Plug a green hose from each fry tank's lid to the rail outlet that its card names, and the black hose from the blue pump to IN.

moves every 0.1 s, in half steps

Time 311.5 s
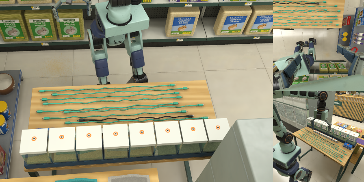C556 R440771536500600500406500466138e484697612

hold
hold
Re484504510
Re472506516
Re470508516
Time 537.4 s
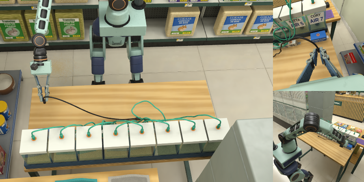C556 R403837461507573432401498488012e420733575

R501504400493506493500
R512506391
R512506393
R511508407
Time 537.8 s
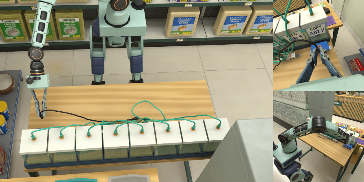C556 R404838439508571430400501490012e421740558

R509510427
R506512460
R501514486
R500512498
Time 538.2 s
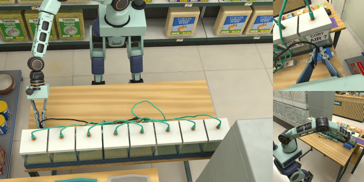C556 R405841429507571429400500490012e424745549

R500508500
hold
hold
hold
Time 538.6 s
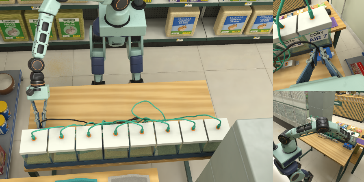C556 R405842429507570429400500490012e423746549

R500516502
R498532502
R496538500500502500500
R498534502
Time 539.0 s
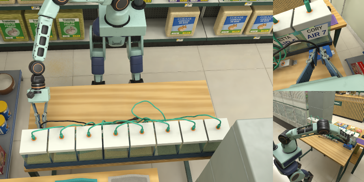C556 R405848429506571429400500491012e422749548

R500526502
R500520502
R500520502504500500500
R500528504506500499500
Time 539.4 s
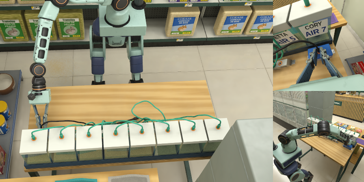C556 R405851429506571430400500491012e421752547

R501540506508500499500
R501552510510500499500
R501560510512500499500
R501564512
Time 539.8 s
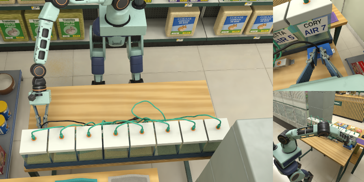C556 R405853429506571430400500491012e421754546

R501558510512500497500
R501554510
R501538508510500499500
R501520506506500499500
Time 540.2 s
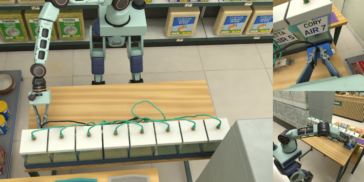C556 R405853429506571429400500491012e420754547

R500508502504500500500
R500498500502500500500
R498496500500500500500
hold
hold
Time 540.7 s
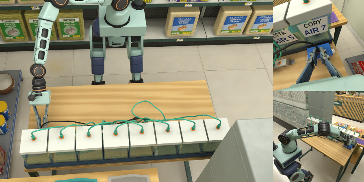C556 R405853429506571430400500491012e421753547

R498496502500500500512
hold
R500498502
hold
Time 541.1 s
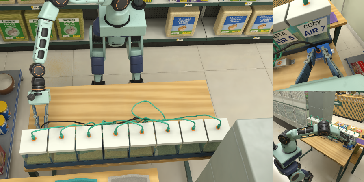C556 R405852429506571430400500491024e421752547

R502500502
R498492516
R497480536502502498500
R494464560504502498500
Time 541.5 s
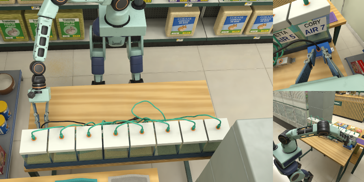C556 R405851432506571430400500491024e420749550

R493452578504504496500
R492448588507504495500
R495448590509504493500
R514454584515510489500
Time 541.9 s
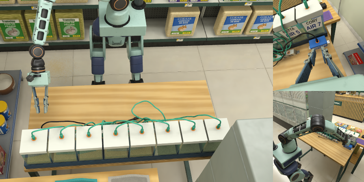C556 R403839451506574433400504496024e422735564

R534466569519516486500e566418506
R553484539524516484500e575436471
R561498516526518480500
R566506506528520481500
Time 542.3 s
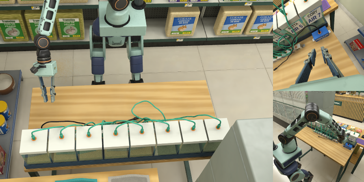C556 R413835461508583445402516510024e436721561

R566506504528520483500
R566506504528520483500
R564506504526520482500
R566508504526520482500
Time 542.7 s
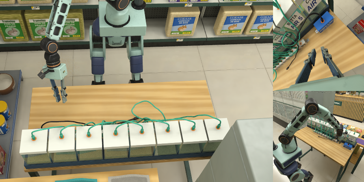C556 R425836462511590459407524527024e450718551

R564506504526520482500
R564506504526520480500
R566508504526520480500
R566506504526520482500
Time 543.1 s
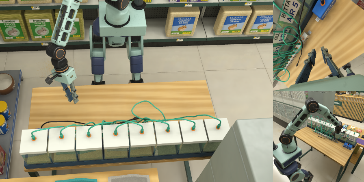C556 R441837463520595476417530548024e457718543

R566506504526520482500
R566506504526520480500
R564508502526520480500
R568510500526520482500
